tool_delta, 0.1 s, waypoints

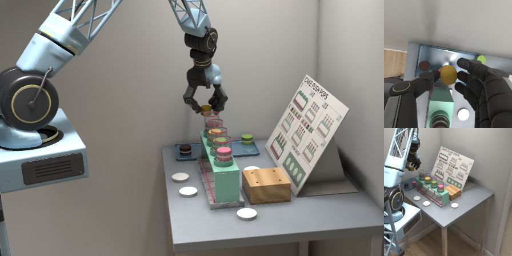R 23 581 1897, 3 93 36, 98 -10 19, 35, tips 0 -29 175, 30 27 177, 0 29 178, -30 27 178. Base. Camera 761, -1 33 94, 100 4 0

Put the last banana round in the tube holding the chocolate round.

R456500419499498507485t500504499i500501500m500495499r500501500 B500500500
